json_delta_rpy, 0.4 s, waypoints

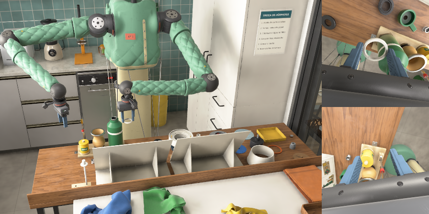R 500 -515 1031, 0 0 -100, -91 -41 0, 60. L 548 -138 1033, 1 -1 -100, 12 -99 1, 51. Base. Camera 2303 -352 2081, -85 20 -48, 23 97 1

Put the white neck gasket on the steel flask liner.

{"right": {"position": {"x": -0.1, "y": 0.0, "z": -0.3}}, "left": {"position": {"x": -42.3, "y": -66.4, "z": 33.4}, "rotation": {"roll": -0.1, "pitch": 0.4, "yaw": 2.6}, "grip": 0.40}}
